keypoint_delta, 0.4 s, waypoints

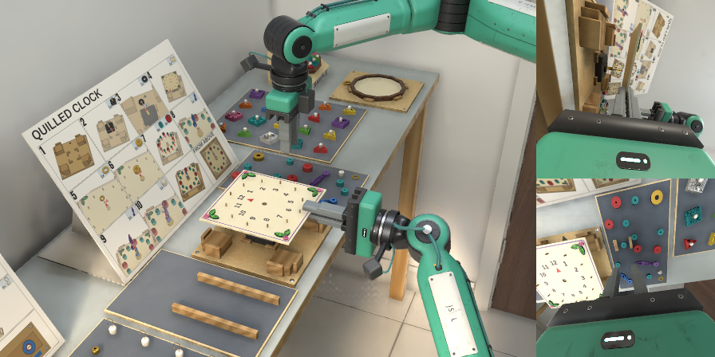R 24 649 1105, -1 100 0, 43 0 90, 23. L 57 692 944, -91 -1 42, 1 -100 -1, 3. Base. Camera 768, -1 55 83, 100 3 0

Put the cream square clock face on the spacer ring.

R500500500 L500503499499504500499495500
